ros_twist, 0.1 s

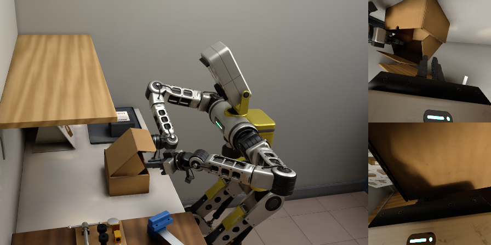R 527 -38 921, 100 -7 5, 6 100 3, 2. L 467 215 959, 69 -62 -37, 67 74 0, 12. Base. Camera 784 1537 1779, -28 -86 -43, -96 28 7

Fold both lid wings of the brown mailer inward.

right_twist: {linear: {x: 0.000, y: 0.000, z: 0.000}, angular: {x: 0.00, y: 0.00, z: 0.00}}
right_gripper: {position: 0.000}
left_twist: {linear: {x: 0.099, y: -0.009, z: 0.109}, angular: {x: 0.45, y: 0.49, z: -0.24}}
left_gripper: {position: 0.000}
cmd_vel: {linear: {x: 0.000, y: 0.000}, angular: {z: 0.00}}
